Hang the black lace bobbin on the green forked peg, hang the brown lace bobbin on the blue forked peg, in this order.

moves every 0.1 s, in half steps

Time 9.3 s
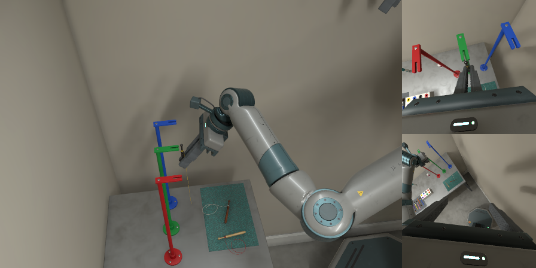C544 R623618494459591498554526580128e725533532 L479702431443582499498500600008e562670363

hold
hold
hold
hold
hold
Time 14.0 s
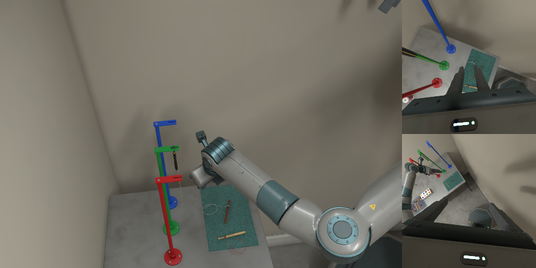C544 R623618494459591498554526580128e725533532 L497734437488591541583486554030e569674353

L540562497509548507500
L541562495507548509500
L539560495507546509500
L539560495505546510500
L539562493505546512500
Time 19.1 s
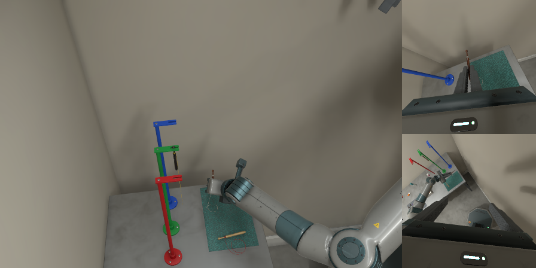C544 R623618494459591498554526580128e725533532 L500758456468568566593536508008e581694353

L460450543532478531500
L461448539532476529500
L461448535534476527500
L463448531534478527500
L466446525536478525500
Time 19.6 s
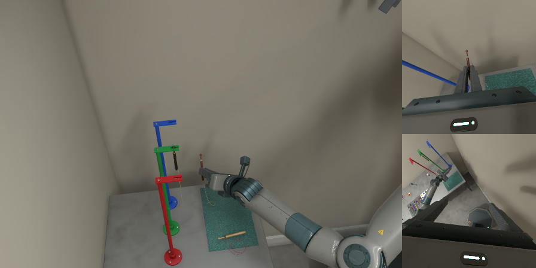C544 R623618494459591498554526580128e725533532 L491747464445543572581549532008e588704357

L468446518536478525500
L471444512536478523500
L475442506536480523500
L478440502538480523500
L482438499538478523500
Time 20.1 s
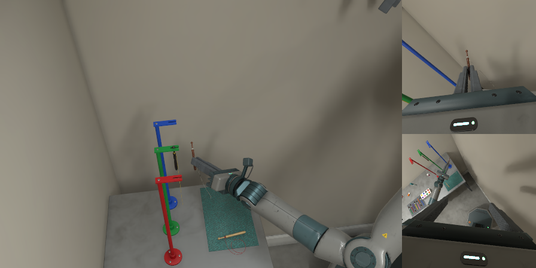C544 R623618494459591498554526580128e725533532 L485736466430513570566550557008e596716364

L488438497538478523500
L491434493536476523500
L495432490536476523500
L497434488534474521500
L499434488534472521500
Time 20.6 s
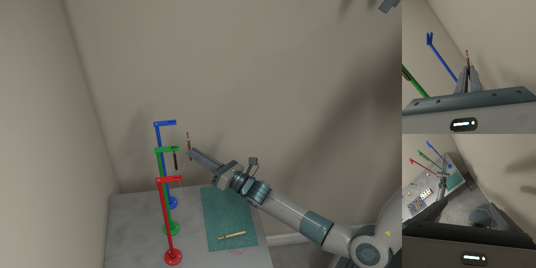C544 R623618494459591498554526580128e725533532 L482722465419484557547541579008e605726375

L501434486535472519500
L503434486535470519500
L505434486535470517500
L505436486535468517500
L505438486533468515500
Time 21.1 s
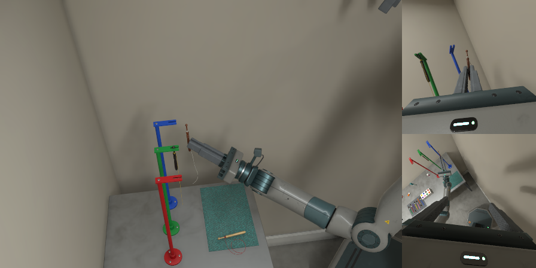C544 R623618494459591498554526580128e725533532 L482709462413462531524523594008e613734394

L503440486533468515500e519512612
L501440486533468513500
L495446486531468513500
L487456489527472510500
L477470490517480507500
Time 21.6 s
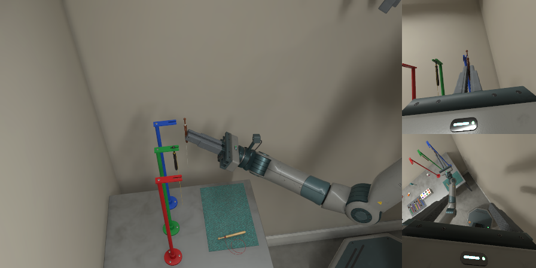C544 R623618495459591498554526580128e725533532 L481698459413450502501503600008e615735416

L471484492
L479492492504496500500
L488496495
hold
hold
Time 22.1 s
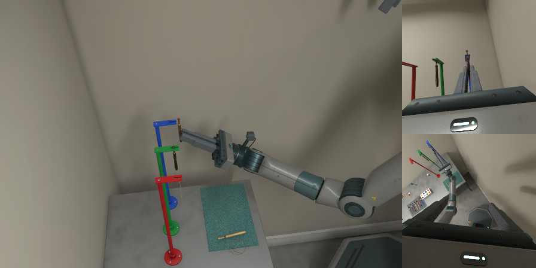C544 R623618494459591498554526580128e725533532 L477697458414450498498500600008e611732420

hold
hold
hold
hold
L502498498
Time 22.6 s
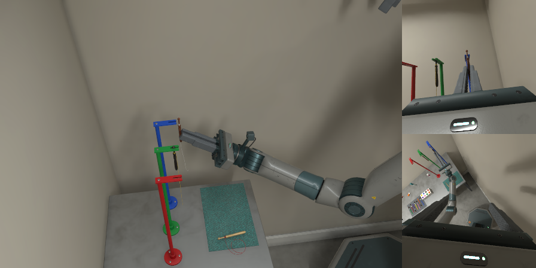C544 R623618495459591498554526580128e725533532 L477697458414450498498500600008e611732420

hold
hold
hold
hold
hold
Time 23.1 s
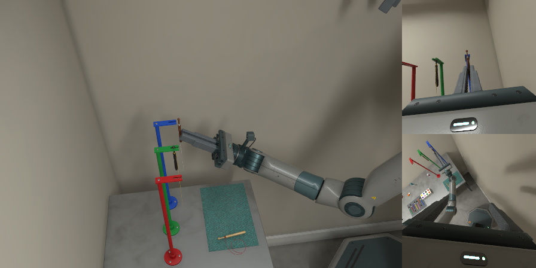C544 R623618495459591498554526580128e725533532 L477698458414450498498500600008e610732420

hold
hold
hold
hold
hold
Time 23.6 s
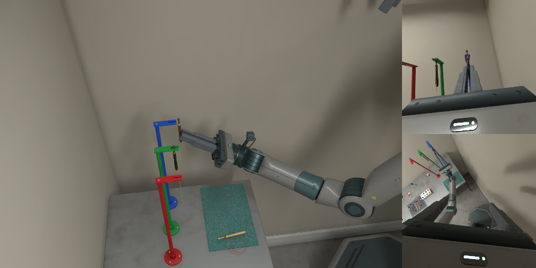C544 R623618494459591498554526580128e725533532 L477697458414450498498500600008e610732420

hold
hold
hold
hold
hold
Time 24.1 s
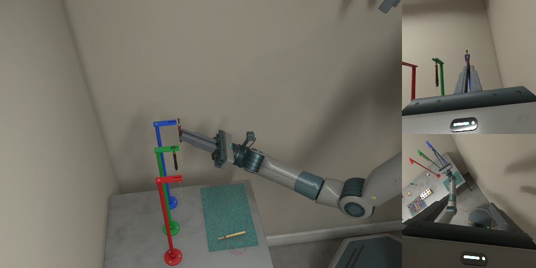C544 R623618494459591498554526580128e725533532 L477697458414450498498500600008e610732420

hold
hold
hold
hold
hold
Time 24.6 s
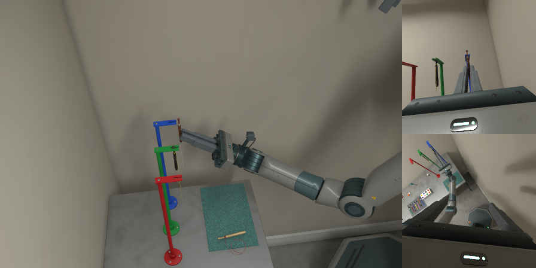C544 R623618494459591498554526580128e725533532 L477697458414450498498500600008e610732420

hold
hold
hold
hold
L500500500
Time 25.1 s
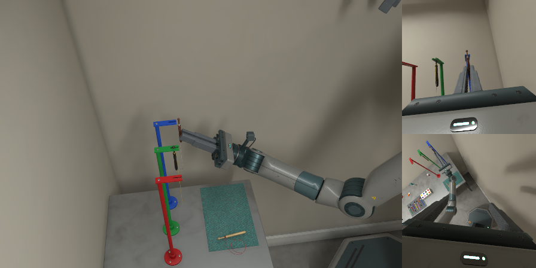C544 R623618494459591498554526580128e725533532 L477698458414450498498500600008e610732420

L494500500
L488500499
L484498497
L482498497
L482498497
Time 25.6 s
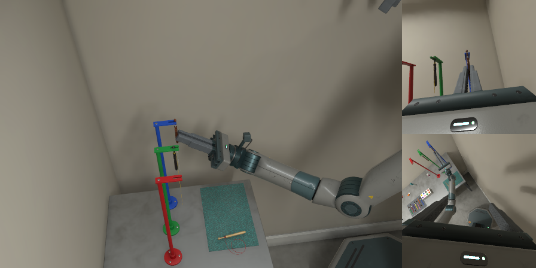C544 R623618495459591498554526580128e725533532 L473698458414450498498500600008e608731419

L484500499
L488504499
hold
hold
hold
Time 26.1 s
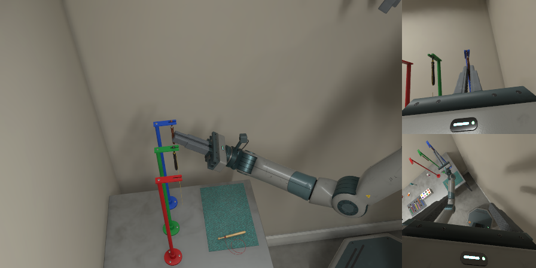C544 R623618494459591498554526580128e725533532 L471699457414450498498500600008e605730419

hold
hold
hold
hold
L502498500500500502522
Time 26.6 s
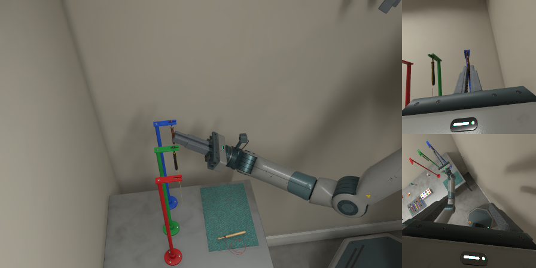C544 R623618494459591498554526580128e725533532 L471699457414450498498500600008e605730419

hold
hold
hold
L512496499500500500503
L528496500
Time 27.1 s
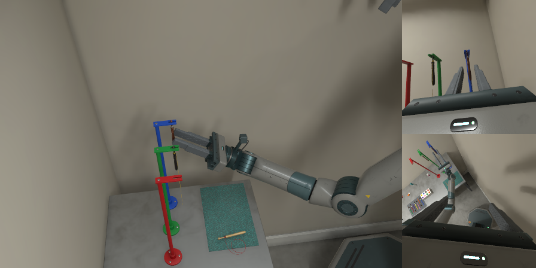C544 R623618494459591498554526580128e725533532 L472699457414449498498500600033e604730419

L552496500500500500513
L578498500
L596498502500500500517
L604498502
L594496502500500502507
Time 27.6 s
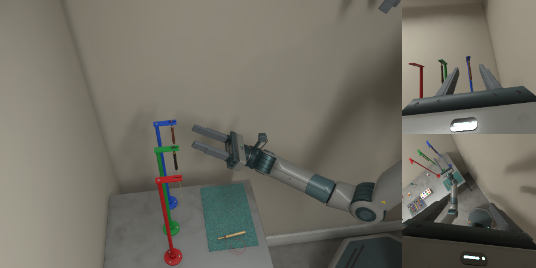C544 R624618494459591498554526580128e725533532 L488699458413450498498500600069e619736418

L572496500
L546496500
L524498500
L510498499
Le503500510
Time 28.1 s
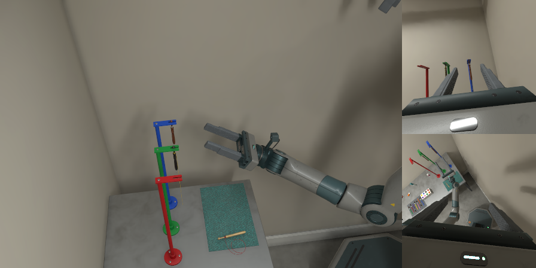C544 R623618495459591498554526580128e725533532 L496699458414449499498501600070e628739417

hold
hold
hold
hold
hold
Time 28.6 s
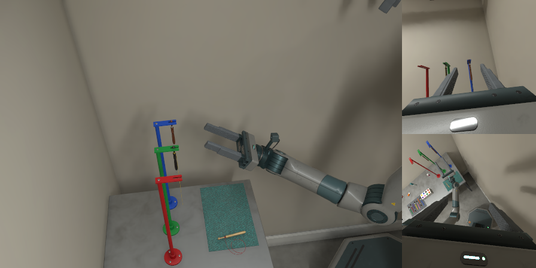C544 R623618495459591498554526580128e725533532 L496699458414449499498501600070e628739418

hold
hold
hold
hold
hold
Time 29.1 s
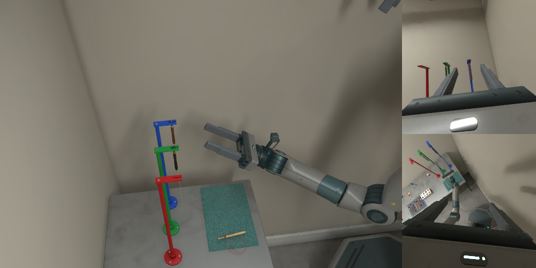C544 R623618495459591498554526580128e725533532 L496699458414449498498501600070e628739418

done
